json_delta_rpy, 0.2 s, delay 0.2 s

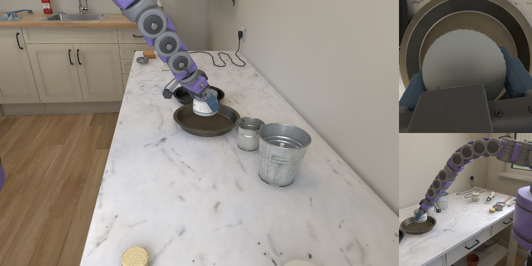R 649 431 87, 47 33 -82, 56 -83 -1, 82. Base. Camera 561 -482 487, 7 87 -49, 100 -6 3

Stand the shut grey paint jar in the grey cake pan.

{"arm": {"position": {"x": 3.5, "y": 7.5, "z": -0.3}, "rotation": {"roll": -0.1, "pitch": 0.1, "yaw": 0.4}, "grip": 0.81}, "base": {"forward": -0.1, "left": -0.1, "turn_left": 0.0}}
